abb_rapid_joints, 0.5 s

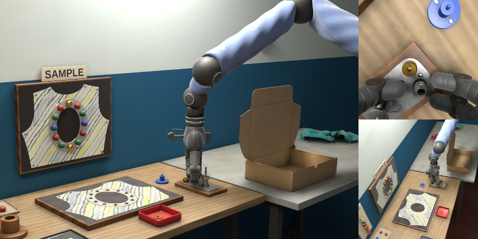R joints 120 11 -128 97 -55 25 -127, 782 15 21, 0 0 -100, 52 -86 0, 31, tips 0 -28 159, 15 26 160, -15 26 160. Torso joints 495. Camera 10 1419 526, 50 -84 -19, -86 -51 2
MoveAbsJ [120.1,10.7,-128.3,97.2,-55.0,25.5,-126.7], vmax, fine, tool0;
g_MoveTo 31.1;
Set_thumb [0.0,-27.6,158.7];
Set_index [15.2,25.9,160.0];
Set_middle [-15.2,26.0,160.4];
Set_torso [494.6];

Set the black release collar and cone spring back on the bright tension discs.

MoveAbsJ [119.9,10.7,-128.4,97.2,-54.9,25.2,-126.6], vmax, fine, tool0;
g_MoveTo 21.1;
Set_thumb [0.0,-23.1,158.7];
Set_index [15.2,21.4,160.1];
Set_middle [-15.2,21.0,160.4];
